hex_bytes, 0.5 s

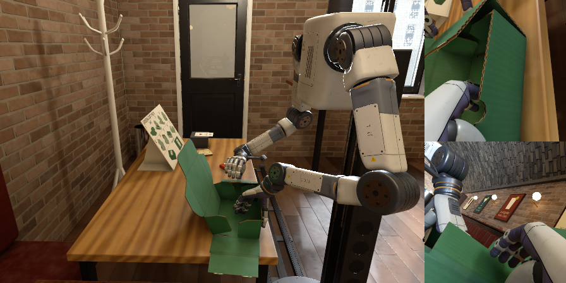R 101 520 1025, -22 59 -78, -15 -81 -57, 54, tips 15 11 124, 21 80 126, 4 80 125, -13 80 122, -28 82 109. L 147 592 864, -18 96 -22, 56 -8 -83, 96, tips 15 8 123, 22 -107 124, 15 -120 123, -12 -106 122, -29 -104 102. Base. Camera 1413, 0 33 95, 100 0 0

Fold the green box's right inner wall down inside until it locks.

7FC7FF80480080080079B8058188008008008008008008008008008008008008007FC7FF8018008008000008008008007F382781F7768D381D800800800800800800800800800
